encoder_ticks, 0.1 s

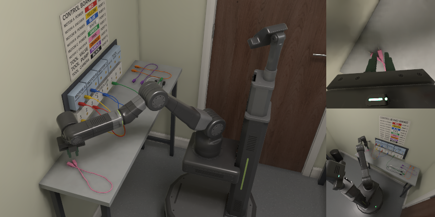R joints -46 56 37 -12 89 98, 614 415 61, 13 -17 -98, -78 -62 0, 20. Torso joints 274. Base. Camera -84 1382 1177, 22 -77 -60, -96 -29 1
1524,2688,2465,1909,3057,3163,20,274,0,0,2048

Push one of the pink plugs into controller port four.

1529,2691,2472,1914,3043,3143,20,274,0,0,2048
